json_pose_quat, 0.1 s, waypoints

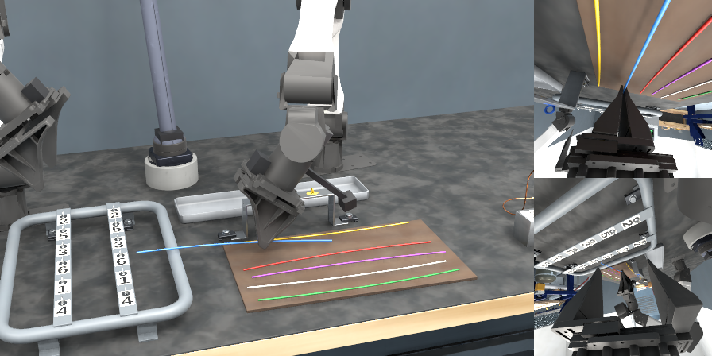R 197 -242 983, 14 56 -81, -94 34 7, 75. L 347 55 877, -10 -58 -81, 99 -14 -2, 2. Camera 1214 -282 1377, -86 34 -39, 37 93 -2
{"right": {"position": [0.197, -0.242, 0.983], "rotation": [0.227, -0.536, 0.787, 0.202], "gripper": 0.075}, "left": {"position": [0.347, 0.055, 0.877], "rotation": [0.197, 0.716, 0.625, -0.240], "gripper": 0.002}}

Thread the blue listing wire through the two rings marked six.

{"right": {"position": [0.196, -0.242, 0.983], "rotation": [0.227, -0.534, 0.788, 0.203]}, "left": {"position": [0.349, 0.060, 0.897], "rotation": [0.199, 0.717, 0.625, -0.238], "gripper": 0.000}}
